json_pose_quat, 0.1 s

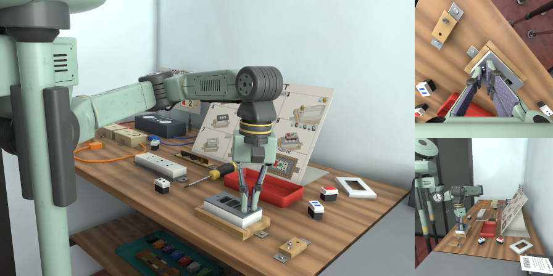R 399 -376 60, 0 0 -100, -31 95 0, 7. Base. Camera -281 -521 384, 91 33 -27, 35 -94 4
{"arm": {"position": [0.399, -0.376, 0.060], "rotation": [0.002, 0.159, -0.987, -0.002], "gripper": 0.007}, "base": [0.000, 0.000, 0.000]}

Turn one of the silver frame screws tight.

{"arm": {"position": [0.400, -0.379, 0.060], "rotation": [0.001, -0.097, -0.995, -0.002], "gripper": 0.005}}
